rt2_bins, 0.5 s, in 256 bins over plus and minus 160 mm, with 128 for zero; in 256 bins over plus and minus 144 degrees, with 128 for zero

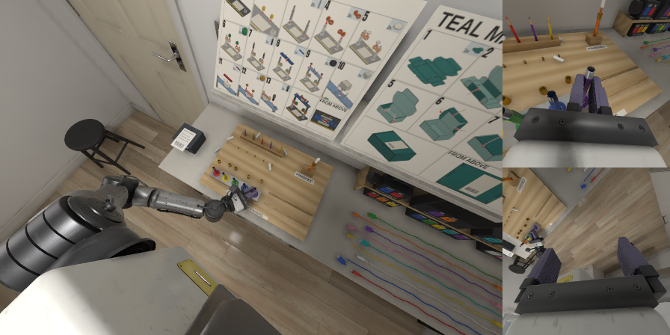R 300 -330 596, 0 0 -100, -39 -92 0, 94. L 335 126 118, 89 -37 -26, -38 -92 0, 13. Base. Head 37 69. Camera 205 34 813, 29 22 -93, 60 -80 0

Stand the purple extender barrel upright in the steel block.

0 128 128 128 128 128 128 0 128 128 119 128 128 128 255 128 128 128 128 128
